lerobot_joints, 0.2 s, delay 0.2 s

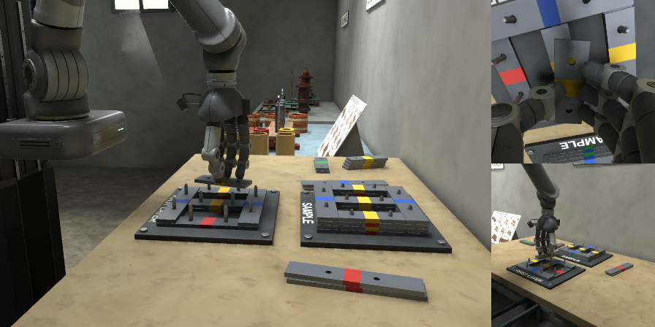R joints 35 17 25 126 -22 46 -89, 468 -85 100, 0 1 -100, 27 96 1, 15, tips 0 -21 176, 30 18 178, 0 18 179, -30 18 179. Torso joints 772. Base. Camera 633 -977 334, -13 96 -24, 99 13 -1
{"j1.pos": 35.1, "j2.pos": 17.1, "j3.pos": 25.2, "j4.pos": 125.9, "j5.pos": -22.4, "j6.pos": 45.6, "j7.pos": -88.7, "grip.pos": 10, "thumb_x.pos": 0.0, "thumb_y.pos": -20.8, "thumb_z.pos": 176.2, "index_x.pos": 30.3, "index_y.pos": 18.0, "index_z.pos": 177.9, "middle_x.pos": 0.0, "middle_y.pos": 17.7, "middle_z.pos": 178.6, "ring_x.pos": -30.3, "ring_y.pos": 17.7, "ring_z.pos": 178.6, "t1.pos": 772.0, "forward.pos": 0.0, "left.pos": 0.0, "turn_left.pos": 0.0}

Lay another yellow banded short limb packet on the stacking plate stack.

{"j1.pos": 47.1, "j2.pos": 18.8, "j3.pos": 26.6, "j4.pos": 123.8, "j5.pos": -25.1, "j6.pos": 46.4, "j7.pos": -112.4, "grip.pos": 0, "thumb_x.pos": 0.0, "thumb_y.pos": 1.1, "thumb_z.pos": 166.4, "index_x.pos": 30.3, "index_y.pos": 7.1, "index_z.pos": 173.9, "middle_x.pos": 0.0, "middle_y.pos": 5.7, "middle_z.pos": 173.8, "ring_x.pos": -30.3, "ring_y.pos": 5.8, "ring_z.pos": 174.3, "t1.pos": 772.7, "forward.pos": 0.0, "left.pos": 0.0, "turn_left.pos": 0.0}
